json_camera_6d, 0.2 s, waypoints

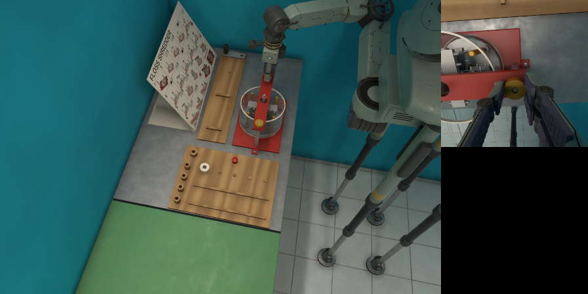R 180 -274 1417, 0 54 84, 27 -81 52, 27. Base. Camera 2009, 0 -54 -84
{"arm": {"position": [0.180, -0.274, 1.417], "rotation": [-0.963, -0.226, 0.149, 0.271, -0.813, 0.516], "gripper": 0.027}, "base": [0.000, 0.000, 0.000]}

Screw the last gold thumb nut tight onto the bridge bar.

{"arm": {"position": [0.179, -0.274, 1.417], "rotation": [-0.698, -0.602, 0.388, 0.716, -0.590, 0.373], "gripper": 0.018}, "base": [0.000, 0.000, 0.000]}
